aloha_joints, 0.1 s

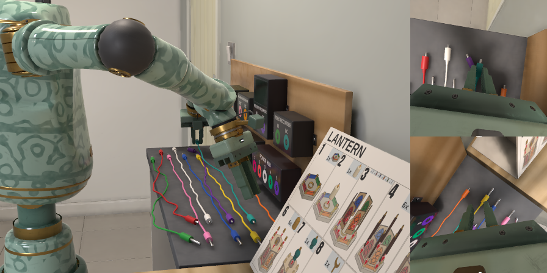R joints 103 57 -120 110 -145 83 -101, 495 -354 99, 32 -27 -91, -65 -76 0, 23. L joints 84 49 -103 94 -152 103 -76, 492 369 48, 7 42 -90, 99 -10 3, 13. Torso joints 374. Base. Camera 230 -1344 442, 16 96 -21, 99 -17 0
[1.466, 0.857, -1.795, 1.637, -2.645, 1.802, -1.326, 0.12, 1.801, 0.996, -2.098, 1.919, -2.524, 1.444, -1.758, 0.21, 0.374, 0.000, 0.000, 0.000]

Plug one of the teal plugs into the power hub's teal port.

[1.555, 0.892, -1.875, 1.923, -2.706, 1.850, -1.229, 0.00, 1.799, 0.995, -2.098, 1.919, -2.524, 1.442, -1.756, 0.21, 0.375, 0.000, 0.000, 0.000]
